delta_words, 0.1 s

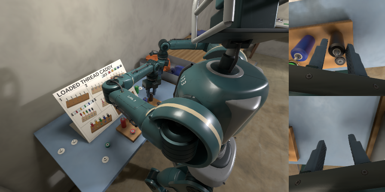R 119 529 828, -2 100 0, 36 1 93, 43. L 47 577 660, 0 100 0, 84 0 54, 35. Base. Camera 656, 0 67 74, 100 0 0

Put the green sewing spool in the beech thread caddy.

R left 5 near 2 ccw 2 L up 16 B500500500
